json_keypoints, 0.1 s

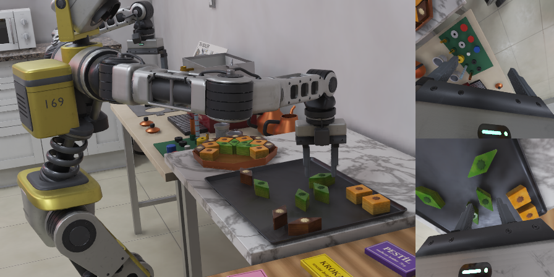R 435 -430 69, 0 0 -100, 81 -58 0, 49. L 340 301 221, 0 0 -100, -59 81 0, 110. Base. Camera -363 -1350 528, 46 84 -29, 86 -50 -7
{"right": {"points": [435.2, -430.6, 189.1, 406.7, -410.2, 69.3, 462.7, -450.6, 68.9]}, "left": {"points": [339.4, 300.8, 340.6, 301.3, 353.0, 220.4, 378.1, 248.2, 220.8]}, "base": [0.0, 0.0, 0.000]}

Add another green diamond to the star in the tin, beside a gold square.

{"right": {"points": [434.5, -429.8, 179.6, 411.1, -413.3, 59.5, 458.2, -447.3, 59.7]}, "left": {"points": [339.3, 301.0, 340.6, 301.1, 353.2, 220.4, 377.9, 248.4, 220.8]}}
